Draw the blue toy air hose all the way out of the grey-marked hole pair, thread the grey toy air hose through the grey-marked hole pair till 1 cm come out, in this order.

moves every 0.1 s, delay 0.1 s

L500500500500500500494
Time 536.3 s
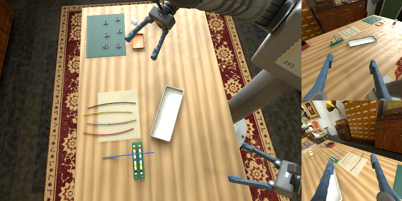C570 R491660365441539429425507566124e522578351 L579679262426556538557521579124e706669231

L494502501500499500500
L486505502501497499482
L473510504502494498500
L461514505503490497485
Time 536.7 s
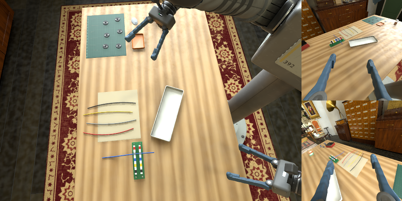C570 R491660365441539429425507566124e522578351 L576679263426556537556520581106e704670232

L451517507503488497500
L444519507503486496485
L440521508503485496500
L438522509503485496485
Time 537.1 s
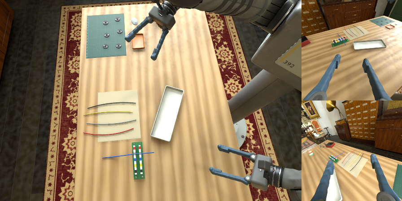C570 R491660365441539429425507566124e522578351 L560685265424558530546514588077e690674233

L437522509503484496500
L438522508503484496486
L438523508503484496500
L439523508503484496491
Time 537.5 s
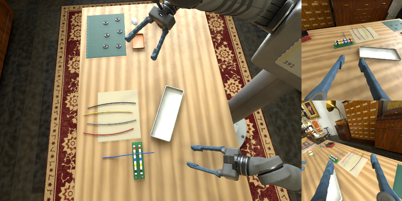C570 R491660365441539429425507566124e522578351 L540693267423561519530509595049e670678239

L441524509503485496500
L445523508503486496495e448493524
L450524507503487496500e454485517
L456522505502488497497e460479511
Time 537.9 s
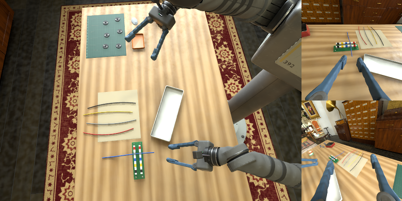C570 R491660365441539429426507566124e522578351 L520700270424564510515503599035e652679249

L463521505502490498500e465480510
L469519504501492498500e471482509
L475517503501494498500e476485509
L481514502501495499500e480488509
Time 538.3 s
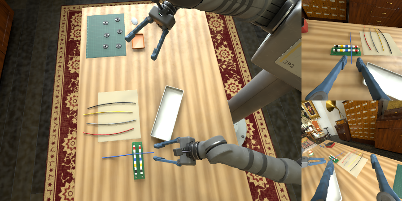C570 R491660365441539429425507566124e522578351 L509707272425566503505501600032e639672253

L487509501501496499500e487492507
hold
L497501500500499500500
hold
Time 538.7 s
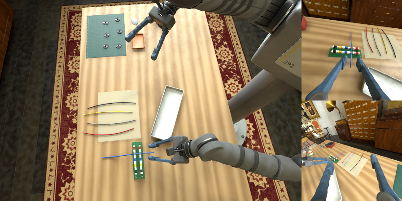C570 R491660365441539429425507566124e522578351 L504710273426567500500500600032e634669255

L500500500
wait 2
L496508500500500500496e497497501
L492515500500500500494e493495503
L490520500e491497507
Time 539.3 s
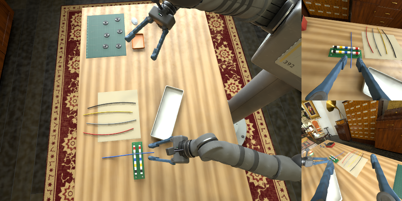C570 R491660365441539429425507566124e522578351 L503711273426567500500500600032e634669255

L490520501e492501510
L492517501
L494514501
L496508501
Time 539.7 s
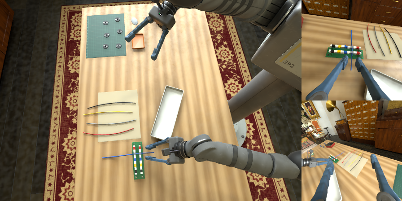C570 R491660365441539429425507566124e522578351 L500717273426567500500500600026e631669258

hold
hold
L500500500500500500474
hold
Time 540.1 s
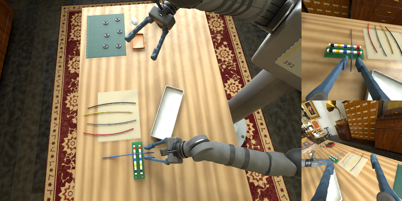C570 R491660365441539429425507566124e522578351 L499719273426567500500500600026e630669260

hold
hold
hold
hold
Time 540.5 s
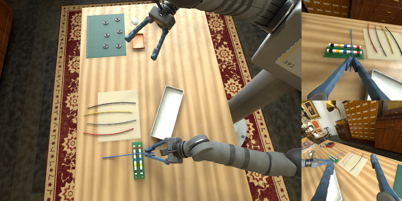C570 R491660365441539429425507566124e522578351 L499719273426567500501500600001e630669260

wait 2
L507500500
L516499501500502499500
L529499502500503499500
L538499503500505498500
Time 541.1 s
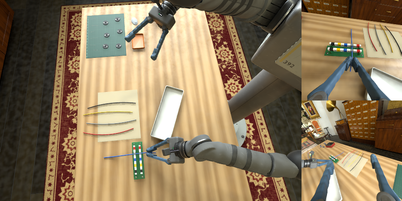C570 R491660365441539429425507566124e522578351 L501719273426567500501500600001e631670258

L545499503500506498500
L549499503500507498500
L552499502500507498500
L552500499500507498500
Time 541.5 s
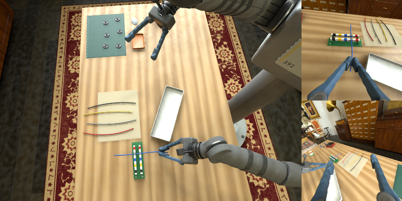C570 R491660365441539429425507566124e522578351 L517719274427568505507501600001e643672249

L552500496501507498500
L551501493501506498500
L551501491501506498500
L550502488500506498500
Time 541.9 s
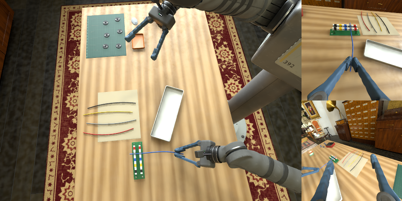C570 R491660365441539429425507566124e522578351 L532718273429569509513500599001e657673240

L546504482500506498500
L542506474500505498500
L536507469500504498500
L531507466500504499500
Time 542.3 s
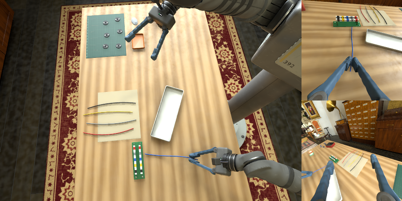C570 R491660365441539429425507566124e522578351 L547719267431571513519500598001e672671234

L526507468
L522506471500503499500
L518505477e518489492
L514504482
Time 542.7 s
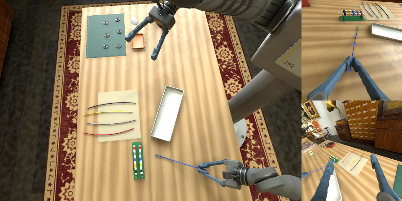C570 R491660365441539429425507566124e522578351 L558722256432572516523500597001e683668230

hold
L504501494
hold
hold
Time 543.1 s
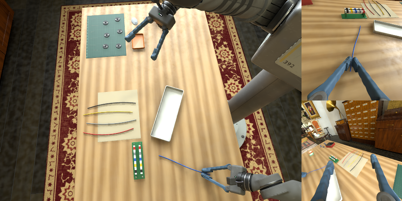C570 R491660365441539429425507566124e522578351 L560723252433572517524500597001e686665228

hold
L500500500500500500528
hold
hold
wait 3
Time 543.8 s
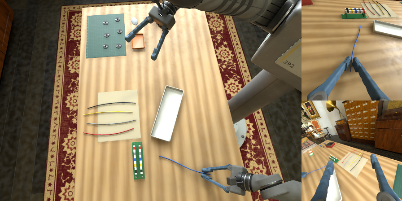C570 R491660365441539429425507566124e522578351 L560723252433572517524500597013e686665228

L500499500
L500492500
L500483499500500500504
L503472494500499501500
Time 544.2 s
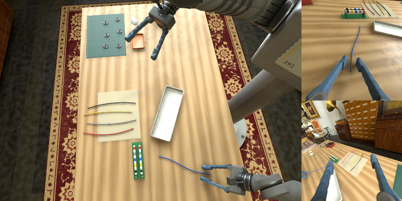C570 R491660365441539429425507566124e522578351 L560722252433572517524500597030e686665228

L507466488500498501506
L512465479500496502500
L516468473501494503505
L517472470501494503500
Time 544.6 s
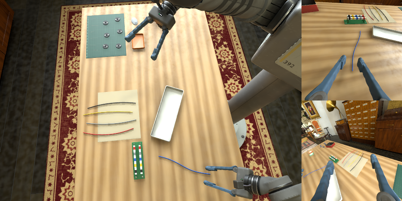C570 R491660365441539429425507566124e522578351 L562712249431571515522500598040e689661226

L516476471501494503503
L514479475501495503500
L512483479501495503500
L510486482500496502500
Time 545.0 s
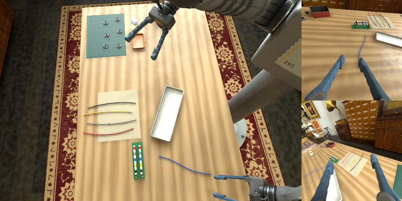C570 R491660365441539429425507566124e522578351 L568704239428569511515500599048e698657224

L507490486500497501500
L504493492
L502497496500499501503
hold
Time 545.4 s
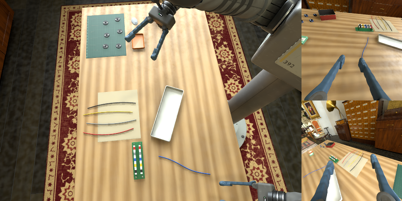C570 R491660365441539429425507566124e522578351 L570700234426567508511500599048e702655224

hold
L500500500500500500500
hold
hold
hold
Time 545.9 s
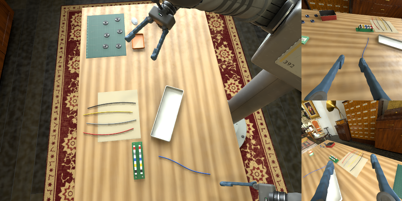C570 R491660365441539429425507566124e522578351 L571699234426567508511500599051e702655224

hold
R500501502502499501500
R499503504504498502500
R499505508508496503500
R498507512512494505500e497511493
R498509516517492506500e496516489
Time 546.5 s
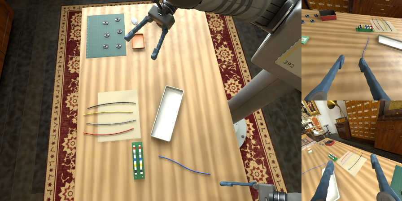C570 R491661367442541430423502564124e522578351 L571699234426567508511500599051e702655224

R498512519521489508500e495520487
R497513523524486509500e495522487
R498514527527483509500e494526487
R498514531531480510500e494530485
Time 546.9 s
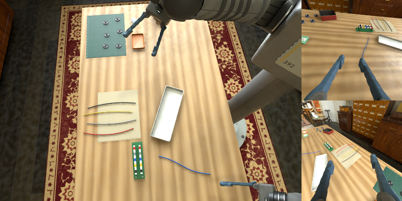C570 R490665373447552434417480551124e520584347 L571699234426567508511500599051e702655224

R498513535535476510500e494534483
R498512538538472510500e495538483
R498510541540468509500e495542483
R499507543542464507500e496546483
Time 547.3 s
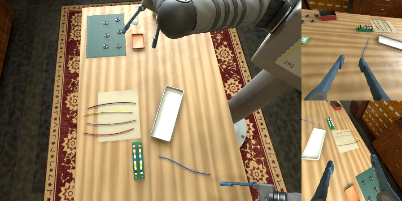C570 R489669385457571445411457513124e518594342 L571699234426567508511500599051e702655224

R500503545543459504500e497551484
R499499545545455501500e499555485
R498494545545451497500e501558487
R498489543546447493500e503561488
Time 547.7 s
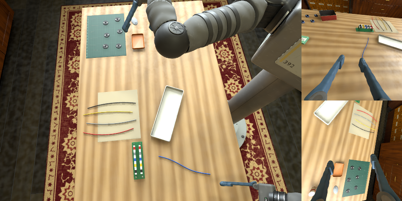C570 R489670398472590466419459459124e517610337 L571699234426567508511500599051e702655224

R497484540546443487500e506564491
R495479535545441481500e509568493
R492475528544440474500e512570497
R490471521544440467500e516571501
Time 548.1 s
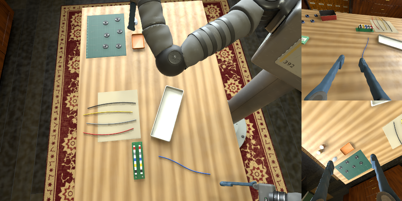C570 R488665412493600506462503407124e519630334 L571699234426567508511500599051e702655224

R486468511543440460500e519572504
R481466500543442455500e523573509
R473465487543446452500e525572515
R462465472544449454500e526569521
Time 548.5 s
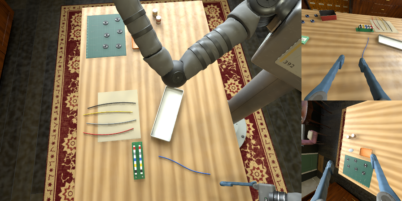C570 R484655417511582556539548421124e524653335 L571699234426567508511500599051e702655224

R450466457542453464500e523560526
R439469443537455479500e517549530
R433473430528455494500e510536531
R431477417520454504500e504526532
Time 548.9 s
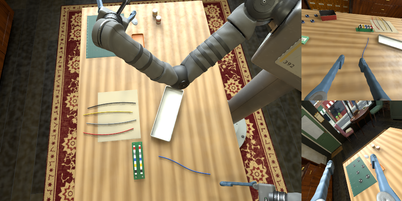C570 R467642402492538592590542490124e532673342 L571699234426567508511500599051e702655224

R435483406513453509500e499518531
R442491397509453508500e496513531
R452502394506454505500e494509531
R462513395505456500500e493506530
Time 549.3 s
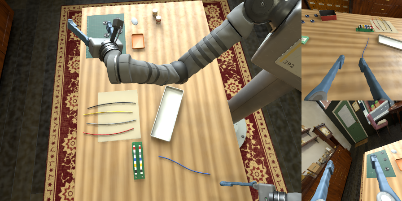C570 R446637372444521580578545543124e533681352 L571699234426567508511500599051e702655224

R472524400505459496500e491503530
R480532408505462492500e489500530
R487539418505465489500e488497530
R492543428505468487500e487495529
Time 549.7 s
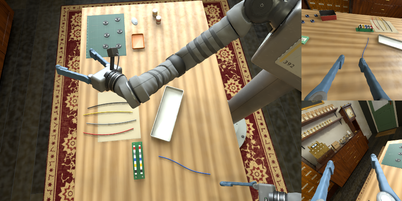C570 R436645339416520550554537576124e530682361 L571699234426567508511500599051e702655224

R497546438506471485500e487493528
R502548448506474484500e487492527
R506549457506477484500e488491526
R509549465505480484500e489491524
